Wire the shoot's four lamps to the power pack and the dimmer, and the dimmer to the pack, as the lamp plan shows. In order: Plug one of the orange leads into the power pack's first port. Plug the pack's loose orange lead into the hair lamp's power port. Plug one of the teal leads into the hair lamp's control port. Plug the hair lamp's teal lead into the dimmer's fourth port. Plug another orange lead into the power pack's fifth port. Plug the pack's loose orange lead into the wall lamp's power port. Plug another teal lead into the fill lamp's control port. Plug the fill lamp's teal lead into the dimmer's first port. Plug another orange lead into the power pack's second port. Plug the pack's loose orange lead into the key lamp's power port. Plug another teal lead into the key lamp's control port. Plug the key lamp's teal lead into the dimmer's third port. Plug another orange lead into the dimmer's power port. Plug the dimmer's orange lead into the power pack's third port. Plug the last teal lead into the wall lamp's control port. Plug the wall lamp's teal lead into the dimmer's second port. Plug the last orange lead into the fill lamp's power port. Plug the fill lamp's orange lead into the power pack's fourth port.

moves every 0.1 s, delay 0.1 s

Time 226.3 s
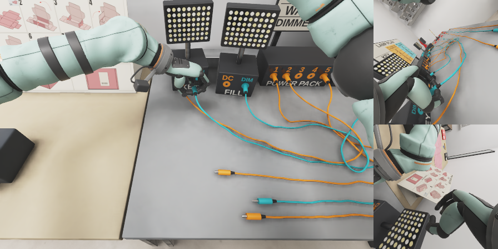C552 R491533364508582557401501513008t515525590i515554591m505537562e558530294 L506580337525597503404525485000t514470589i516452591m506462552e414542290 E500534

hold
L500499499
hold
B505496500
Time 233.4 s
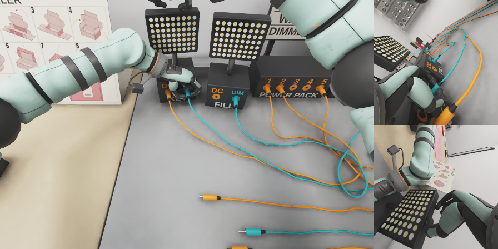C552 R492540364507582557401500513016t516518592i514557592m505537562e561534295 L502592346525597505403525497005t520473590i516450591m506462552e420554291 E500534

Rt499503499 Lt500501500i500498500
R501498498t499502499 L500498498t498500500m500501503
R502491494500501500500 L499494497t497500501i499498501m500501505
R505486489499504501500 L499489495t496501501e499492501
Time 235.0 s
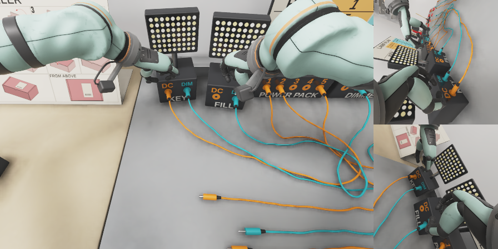C552 R528570327509599514460491591010t514523591i514556592m505537562e604542279 L483574344498590543402506482008t515475591i515446591m506463562e400532282 E500534

R525524475492519506500 L482495507509495506500
R517517483494514504500 L488496504506496504500
R509508491497508502500 L493497502504498502500
hold
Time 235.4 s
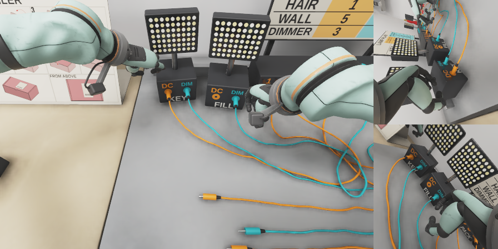C552 R539581317501600501489499599010t514523591i514556592m505537562e613542272 L474572348486583555403501475008t515475591i515446591m506463562e397529279 E500534

R500499499
hold
hold
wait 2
L500500498
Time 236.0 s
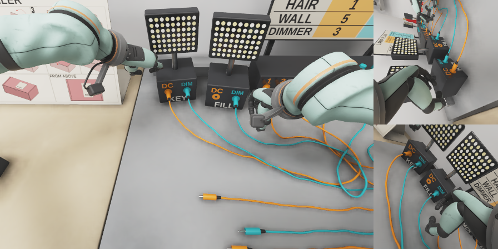C552 R540582316500600500492500600010t514523591i514556592m505537562e614542271 L473572349486582556403500475008t515475591i515446591m506463562e396529279 E500534

hold
hold
hold
B500498500
B499493500
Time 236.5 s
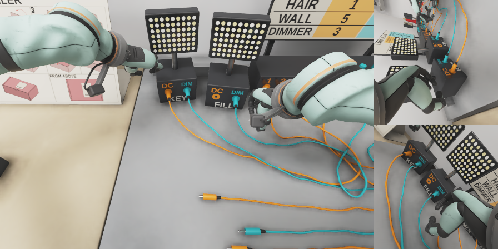C552 R540582316500600500492500600010t514523591i514556592m505537562e614542271 L473572348486582556403500475008t515475591i515446591m506463562e396530278 E500534

B498487500
R502499498500500501500 B497480500
L503498498500500501500 B496473499
B495466499
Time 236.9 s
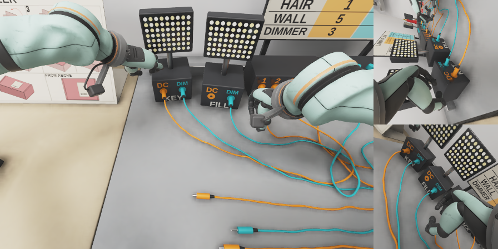C552 R540582316500600500492500600010t514523591i514556592m505537562e615542271 L474572348486582556403501475008t515475591i515446591m506463562e397530278 E500534

B494460500
L502498499 B493454500
B492448499
B491444499
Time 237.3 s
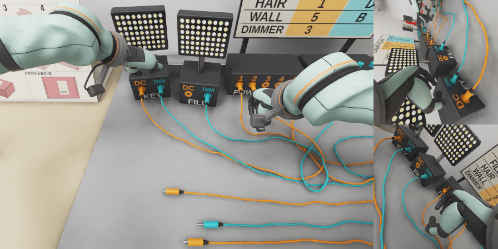C552 R540582316500600500492500600010t514523591i514556592m505537562e614542271 L474572348485582556403500475008t515475591i515446591m506463562e397529278 E500534

B490441499
B490437499
B490434499
B489432499
